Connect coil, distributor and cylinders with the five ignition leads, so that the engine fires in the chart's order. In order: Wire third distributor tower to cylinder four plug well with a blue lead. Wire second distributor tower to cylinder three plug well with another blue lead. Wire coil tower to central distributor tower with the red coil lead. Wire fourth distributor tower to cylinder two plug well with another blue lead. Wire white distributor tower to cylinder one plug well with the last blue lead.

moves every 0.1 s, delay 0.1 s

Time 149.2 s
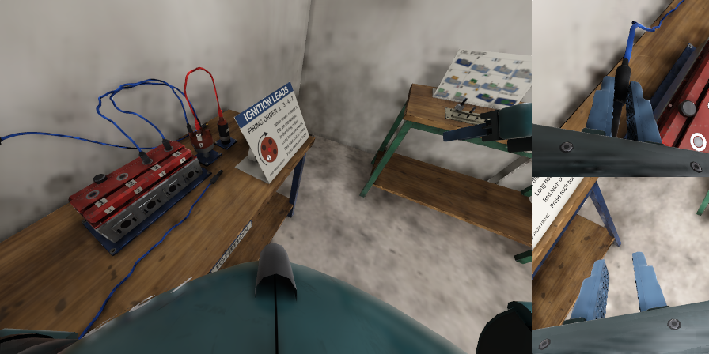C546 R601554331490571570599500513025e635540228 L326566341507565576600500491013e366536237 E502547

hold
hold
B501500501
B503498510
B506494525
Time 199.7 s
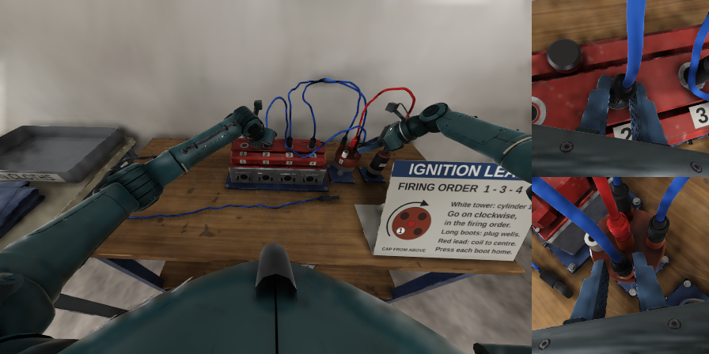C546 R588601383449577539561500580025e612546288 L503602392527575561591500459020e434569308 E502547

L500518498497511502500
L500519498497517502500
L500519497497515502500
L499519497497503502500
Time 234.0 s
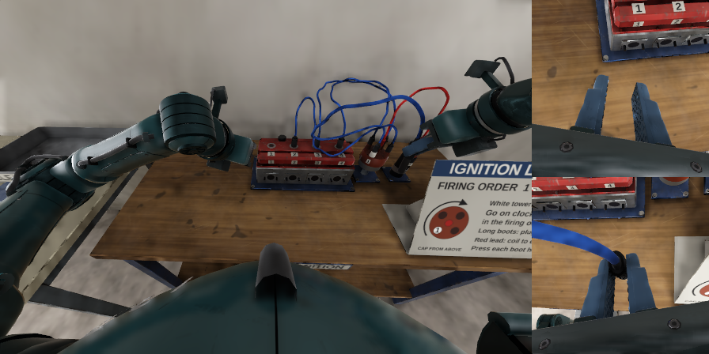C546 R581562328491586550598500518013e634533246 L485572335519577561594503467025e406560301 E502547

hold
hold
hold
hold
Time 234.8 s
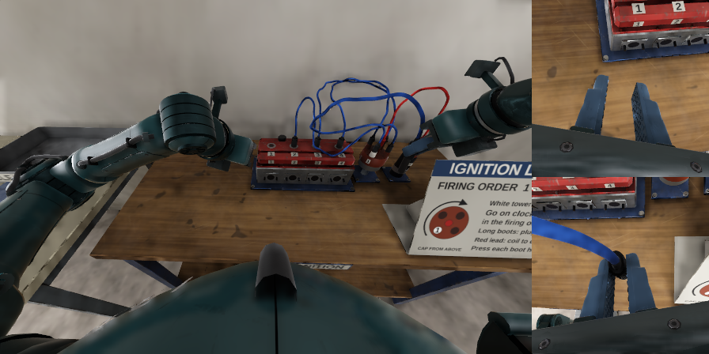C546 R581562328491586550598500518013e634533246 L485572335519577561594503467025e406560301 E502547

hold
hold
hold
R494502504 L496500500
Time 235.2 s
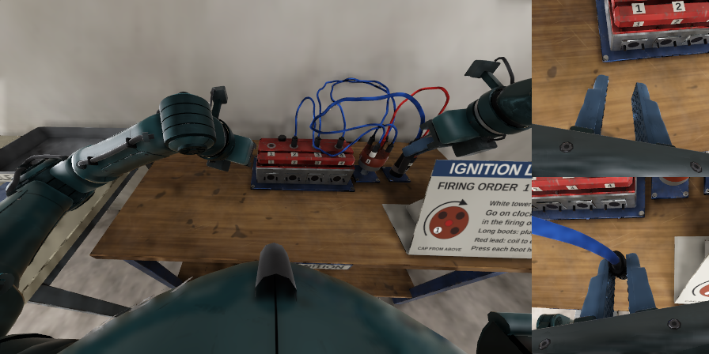C546 R581562328491586550598500518013e634533246 L485572335519577561594503467025e406560301 E502547

R485504509501500500500 L492500500
R473508517503499500500 L485500501501500499500
R462510524504499501500 L480500501
R456510528504499501500 L477500501501500499500
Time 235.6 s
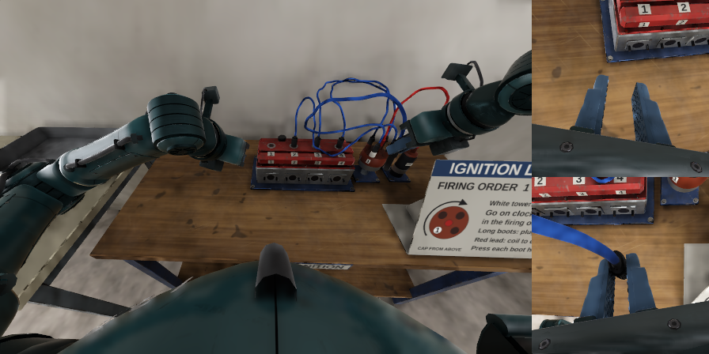C546 R570565335490585552598500519013e631531257 L480572335519576562594503467025e400560297 E502547

R454509529503499501500 L476500501501500499500
R453507530504499501500e474492547 L475500501501500499500
R453505530504499501500 L474500501501500499500
R452506530504498501500 L474499501501500499500
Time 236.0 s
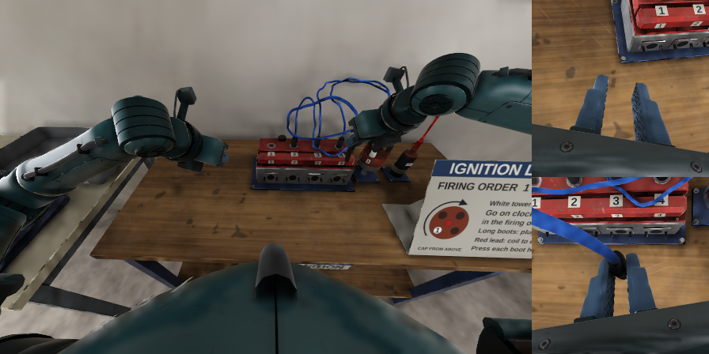C546 R551568347489582556598500520013e620528277 L469572335521574564594502467025e389560288 E502547

R453509530504499501500 L475500501501500499500
R455513529504499501500 L476500501501500499500
R455516529504499501500e463505533 L475500500501500499500
R457519530504499501500e463507529 L475499501
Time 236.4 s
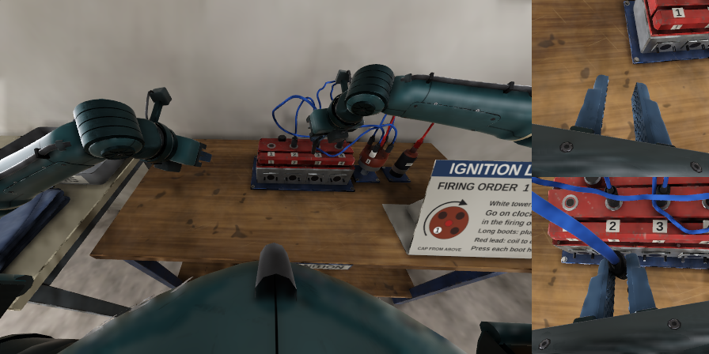C546 R531574360487579560598500522013e605530293 L458571336522573565594501467025e380557277 E502547

R461520531504499501500e462510526 L475500501501500499500
R469520533 L475500501
R477517534 L475500501501500499500
R485515535 L475500501501500499500
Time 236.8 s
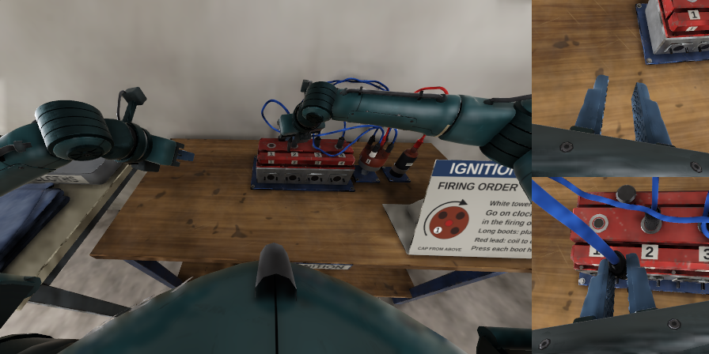C546 R517582374486577562597500522013e589535303 L448571336523572566594501467025e372551265 E502547

R491513533 L477499501501499499500
R495509526501500500500 L483500500501499499500
R498505517 L489500500
R500502509
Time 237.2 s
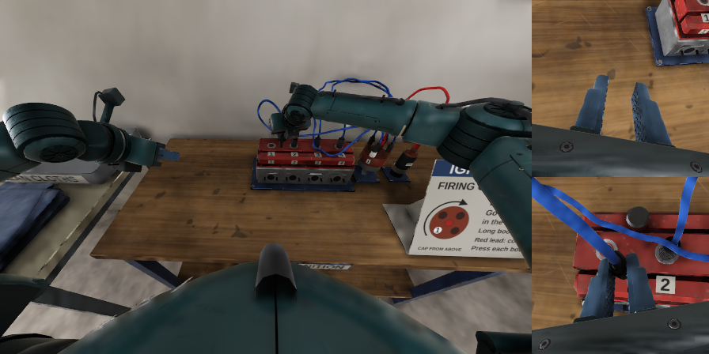C546 R514586385486577562597500522013e581538306 L440571336523571567595500468025e368546255 E502547

hold
hold
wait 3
R501499500
hold
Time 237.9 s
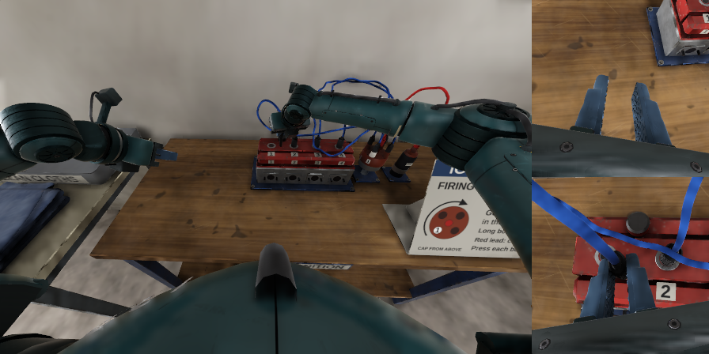C546 R514586386486577562597500522013e581538306 L440571336523571567595500468025e368546255 E502547

hold
hold
R497501502
R494501505
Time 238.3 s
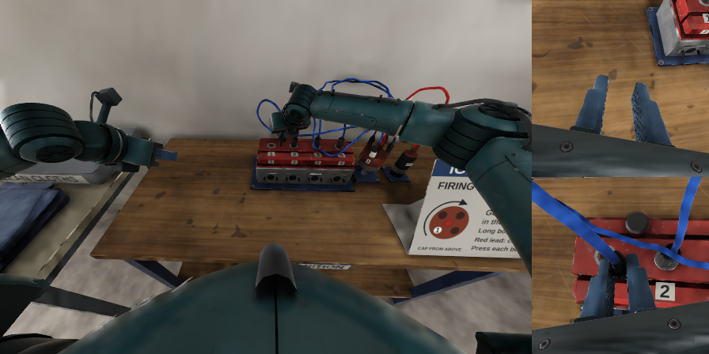C546 R513586386486577562597500522013e580538306 L440571336523571567595500468025e368546255 E502547

R490503508e487499504
R486504511
R484504513
R484505512
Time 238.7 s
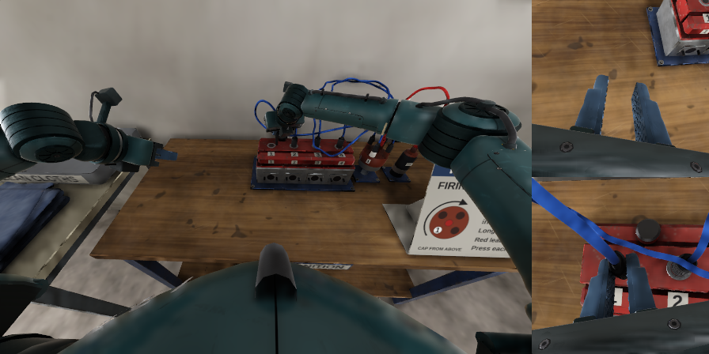C546 R508588390486577562597500522013e573539308 L440571336523571567595500468025e368546255 E502547

R489506508
R495508504
R499509501 L500500500
R500509500
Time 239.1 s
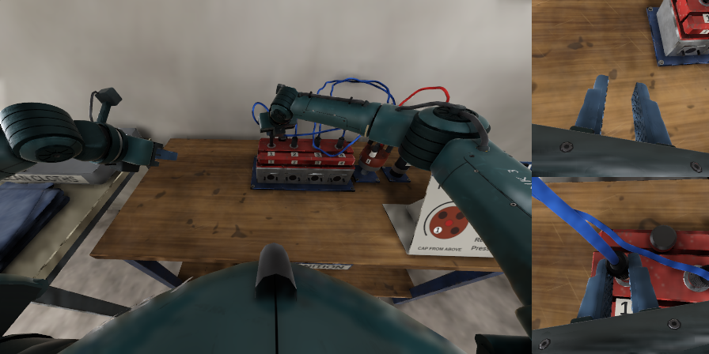C546 R505591392486577562597500522018e569541309 L440571336523571567595500468025e368546255 E502547

R500507500
R501504500
R500502500
hold
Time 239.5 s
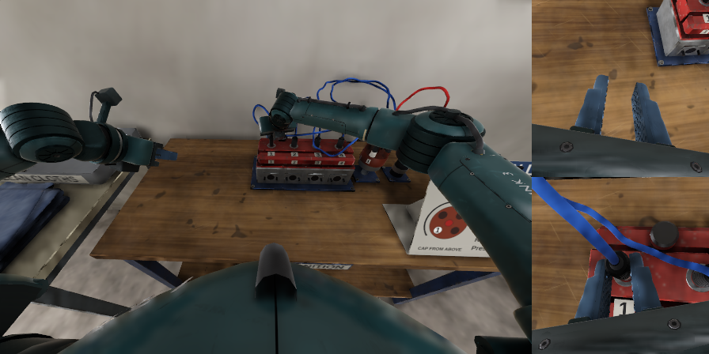C546 R505593393486577562597500522020e569542309 L440571336523571567595500468025e368546255 E502547

R500500500
hold
R500501500
R500507500
R500515500
R499519500501501500500
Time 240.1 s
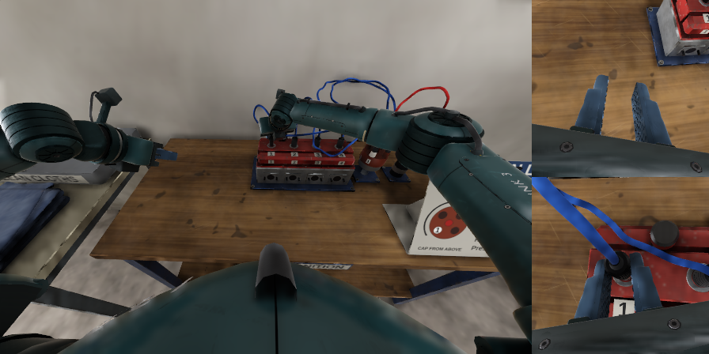C546 R505595393486577562597500522020e568544309 L440571336523571567595500468025e368546255 E502547

R500521500500503500500
R500524500500505500500e491508501
R500529501499504500500
R499523501498496500500
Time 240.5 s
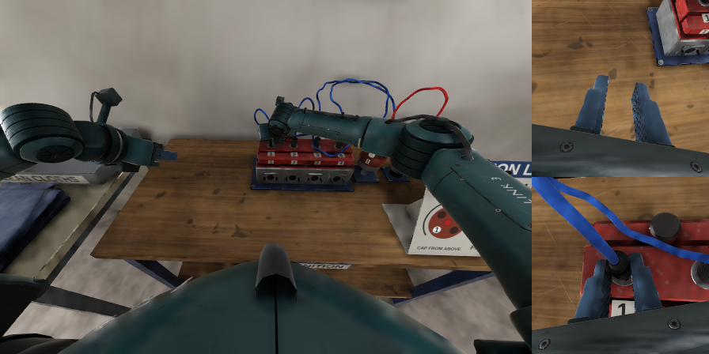C546 R505601393489575565599499517020e566546310 L440571337523571567595500468025e368546256 E502547

R499516501498489500500
R500516500498497500500
R500515500499507500500
R499516500499502499500
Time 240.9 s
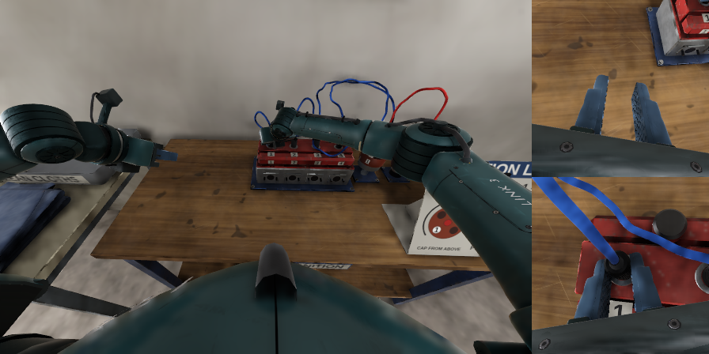C546 R505602393486575564598500522020e567547309 L440571337523571567595500468025e368546256 E502547

R499516500498493499500
R499516500498498500500
R500515500498507500500
R499511500498505499500
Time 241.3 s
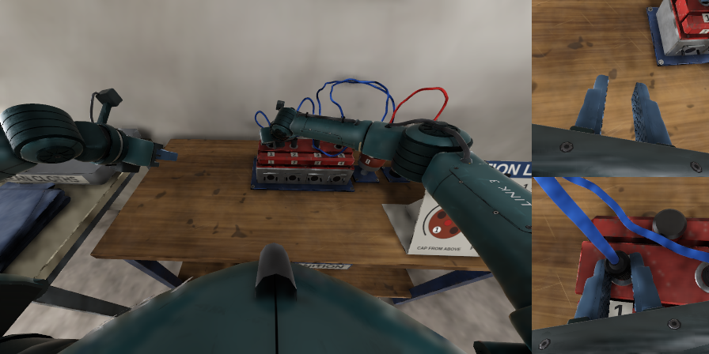C546 R505601393486575564598500521020e567547309 L440571337523571567595500468025e368546256 E502547

R499506500498497499500
R499502500498495500500
R499498500
R499497500
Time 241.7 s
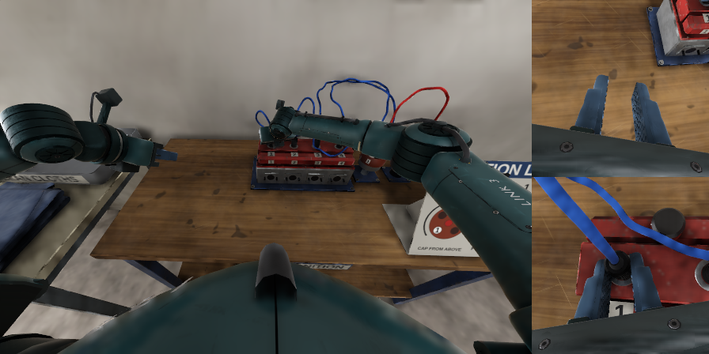C546 R505601393485576563597500522020e568547309 L440571336523571567595500468025e368546255 E502547

hold
R499498500
R499499500
hold
R499500499
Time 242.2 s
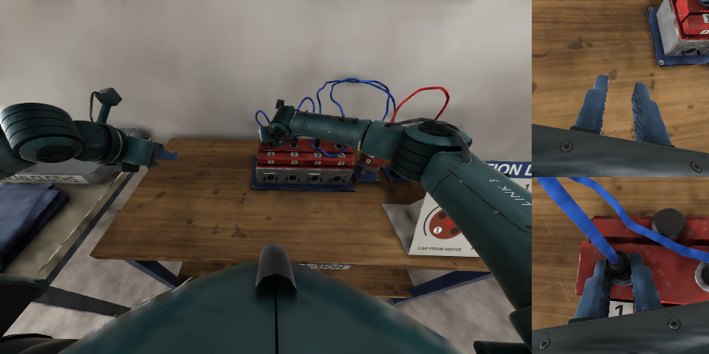C546 R505601393485577563597500522020e568547309 L440571336523571567595500468025e368546255 E502547

hold
hold
R499500500500500500510
R499500500500500500509
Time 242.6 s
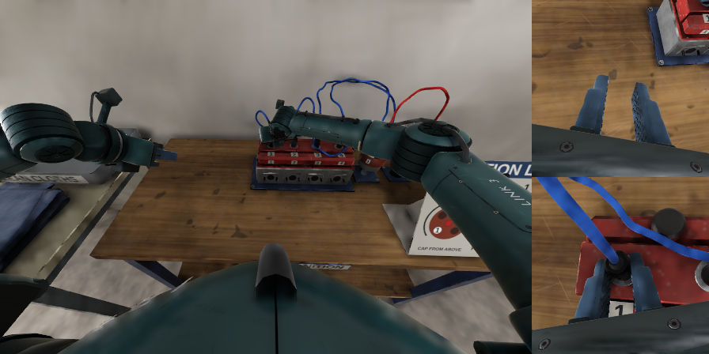C546 R505601393485576563597500522020e568547309 L440571336523571567595500468025e368546255 E502547

hold
hold
R502499498
R502496496e505493500
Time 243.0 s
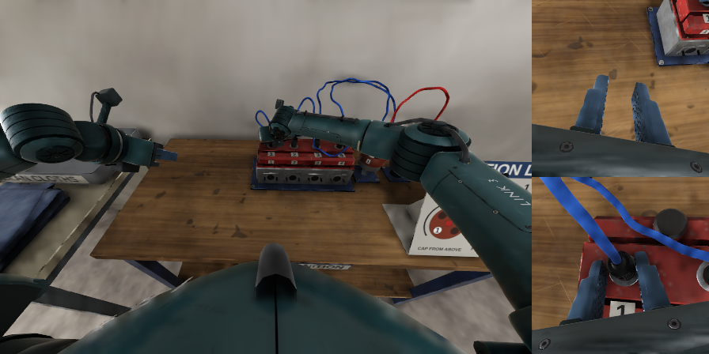C546 R505601392485576563597500522029e568547309 L440571336523571567595500468025e368546255 E502547

R502490492
R503485487
R505481481
R506478476
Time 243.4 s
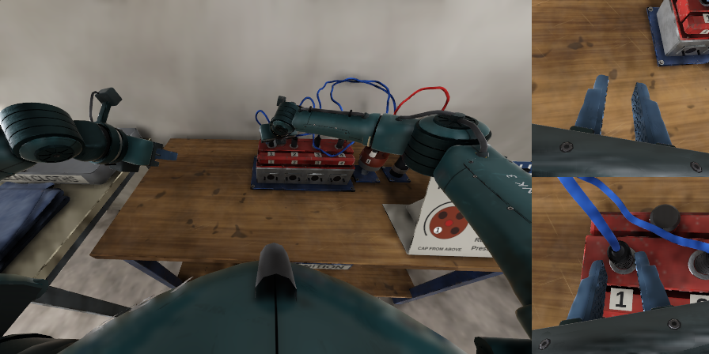C546 R506595387485576563597500522029e574542308 L440571336523571567595500468025e368546255 E502547

R507477469
R509476463
R513477459499500500500e529484490
R517480458e532485487
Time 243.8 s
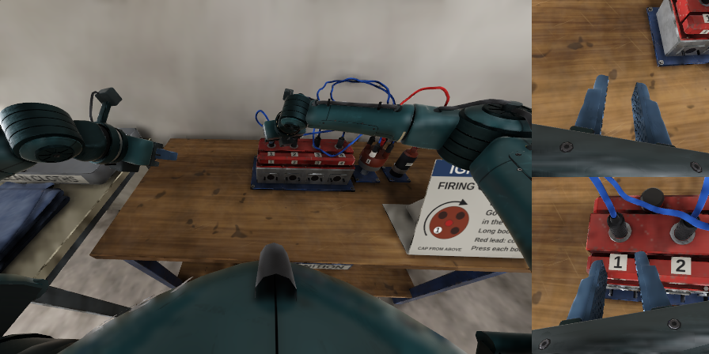C546 R510585372485576563597500523029e585536305 L440571337523571567595500468025e368546255 E502547

R524484460499501500540e534487484
R530488463499503500540e533490482
R536492466499505500540
R540496469500506500539
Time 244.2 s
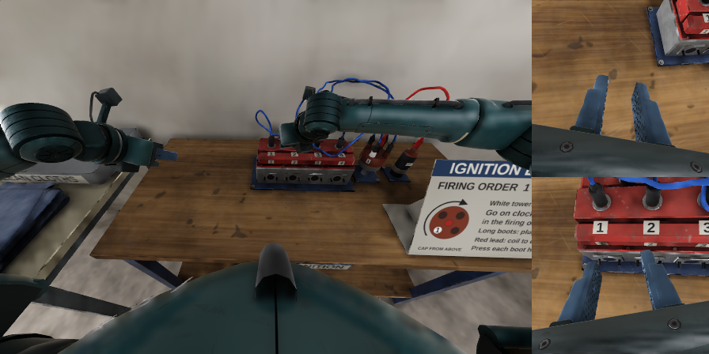C546 R523579356488576563598500519050e600532297 L440571336523571567595500468025e368546255 E502547

R543498472500506500500
R545500473499505500500
R545500474499505500500e534498465
R545501474499506499500
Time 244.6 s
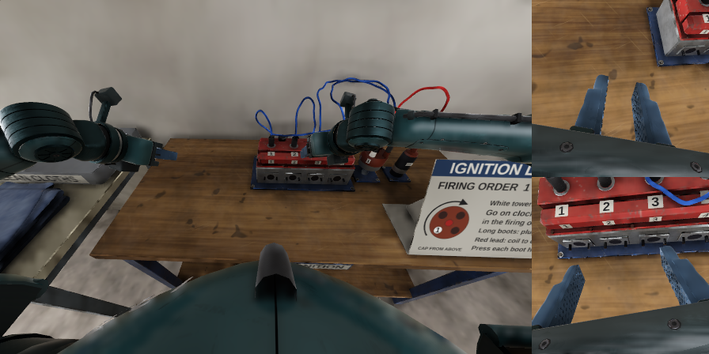C546 R541578344492576564599501511080e616532283 L440571337523571567595500468025e368546255 E502547

R543500474499506499500
R542501475499505500500
R536500479500504500500
R525501485500503500500
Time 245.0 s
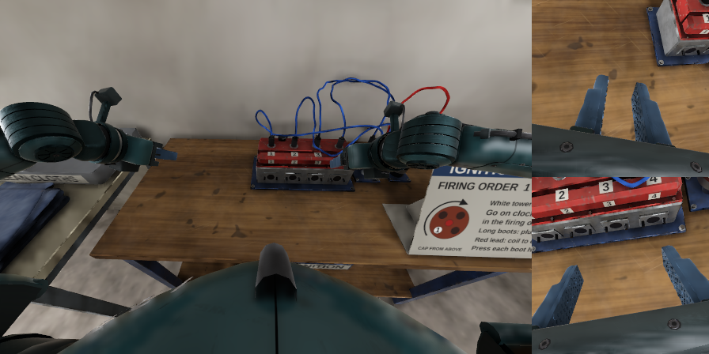C546 R558578334497576565600500504080e627534266 L440571337523571567595500468025e368546255 E502547

R513501493
R505500498499501500500
hold
R500500500
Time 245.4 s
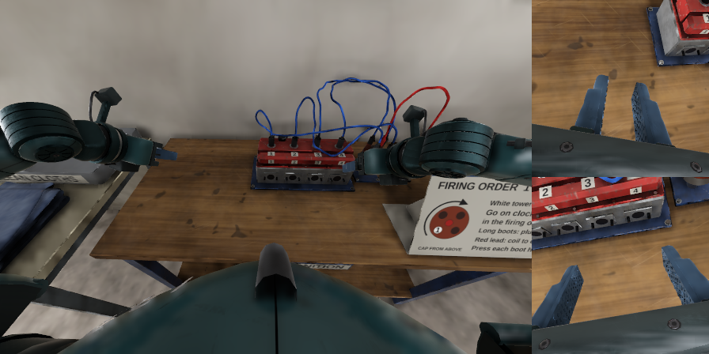C546 R562578332498577564600500502080e629534262 L440571336523571567595500468025e368546255 E502547

hold
hold
hold
hold
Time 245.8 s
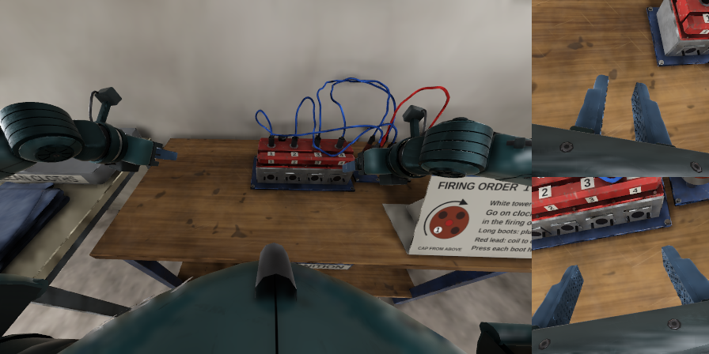C546 R562578332498577564600500502080e629534262 L440571336523571567595500468025e368546255 E502547

hold
hold
hold
hold
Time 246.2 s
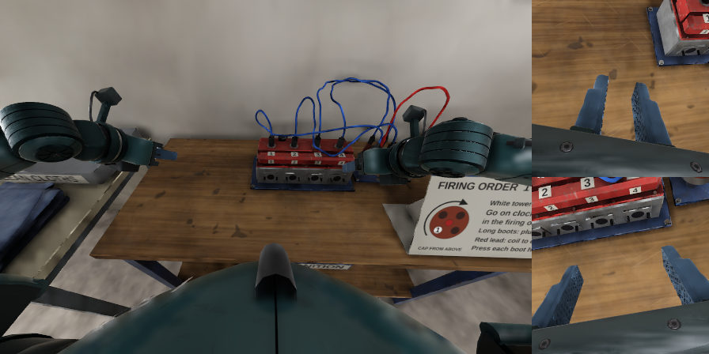C546 R562578332498577564600500502080e629534262 L440571336523571567595500468025e368546255 E502547

done
